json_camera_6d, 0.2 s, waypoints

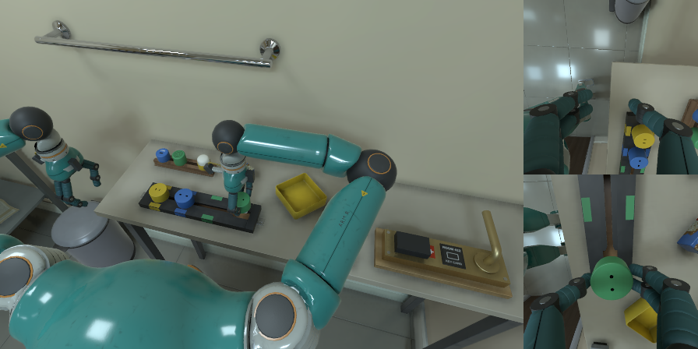R -57 75 768, 5 66 75, 26 -74 62, 47, tips 0 -32 145, 12 32 147, -12 32 147. L -478 47 769, 4 66 75, 28 -73 62, 50, tips 0 34 145, 12 -33 146, -12 -33 146. Base. Camera 705, -4 -66 -75
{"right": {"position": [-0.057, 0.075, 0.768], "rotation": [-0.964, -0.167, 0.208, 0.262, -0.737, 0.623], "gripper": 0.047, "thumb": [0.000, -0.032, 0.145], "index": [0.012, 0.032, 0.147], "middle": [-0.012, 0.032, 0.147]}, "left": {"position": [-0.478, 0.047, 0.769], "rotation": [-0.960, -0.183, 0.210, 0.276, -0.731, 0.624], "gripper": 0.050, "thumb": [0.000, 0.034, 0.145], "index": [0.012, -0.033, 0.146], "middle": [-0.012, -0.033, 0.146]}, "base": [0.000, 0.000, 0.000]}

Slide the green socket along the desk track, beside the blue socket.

{"right": {"position": [-0.060, 0.082, 0.776], "rotation": [-0.954, -0.195, 0.229, 0.296, -0.734, 0.612], "gripper": 0.032, "thumb": [0.000, -0.023, 0.143], "index": [0.012, 0.025, 0.146], "middle": [-0.012, 0.025, 0.146]}, "left": {"position": [-0.477, 0.047, 0.769], "rotation": [-0.961, -0.182, 0.210, 0.275, -0.732, 0.624], "gripper": 0.051, "thumb": [0.000, 0.034, 0.145], "index": [0.012, -0.034, 0.146], "middle": [-0.012, -0.034, 0.146]}, "base": [0.000, 0.000, 0.000]}
